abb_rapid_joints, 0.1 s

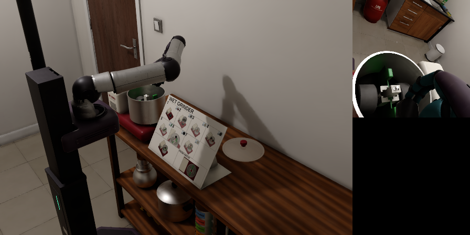R joints 21 84 88 65 -47 94 -95, 543 182 282, 0 1 -100, -77 63 0, 35, tips 15 22 124, 24 73 125, 6 72 125, -10 43 56, -22 42 51. Torso joints 837. Base. Camera -463 -1246 1054, 54 68 -50, 77 -63 -3
MoveAbsJ [20.9,84.3,87.9,65.0,-46.8,93.9,-95.5], vmax, fine, tool0;
g_MoveTo 35.3;
Set_thumb [15.5,22.3,124.1];
Set_index [23.6,72.9,125.1];
Set_middle [5.8,72.2,124.7];
Set_ring [-9.6,42.7,55.9];
Set_little [-21.7,41.8,50.7];
Set_torso [836.8];
Set_base [0.0,0.0,0.0];

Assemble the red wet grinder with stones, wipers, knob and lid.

MoveAbsJ [17.4,84.8,87.9,66.5,-48.3,100.3,-104.2], vmax, fine, tool0;
g_MoveTo 20.7;
Set_thumb [17.0,40.6,119.7];
Set_index [22.5,63.5,123.2];
Set_middle [5.8,64.0,122.4];
Set_ring [-10.2,42.3,56.0];
Set_little [-21.3,41.2,51.3];
Set_base [-0.1,-0.1,0.0];
